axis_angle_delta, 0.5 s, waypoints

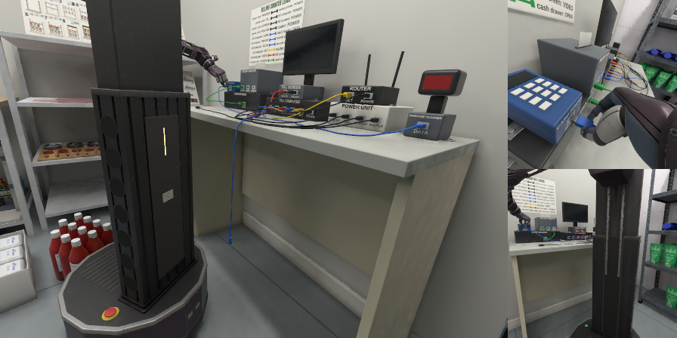R 3 -647 973, -24 -41 -88, -89 46 3, 6, tips 13 26 104, 13 51 105, 5 38 53, -8 36 48, -19 35 43. Base. Camera -684 530 939, 36 -88 -31, -92 -40 6

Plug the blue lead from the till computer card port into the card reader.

position: -0.4 -0.8 0.1; rotation: 0.07 0.02 -1.00 3.0; gripper: 0.0; thumb: 0.2 0.8 -0.2; index: 0.1 -1.0 -0.3; middle: 0.0 0.0 0.0; ring: 0.0 -0.1 0.0; little: 0.1 -0.1 0.0
base: 0.0 0.0 0.0
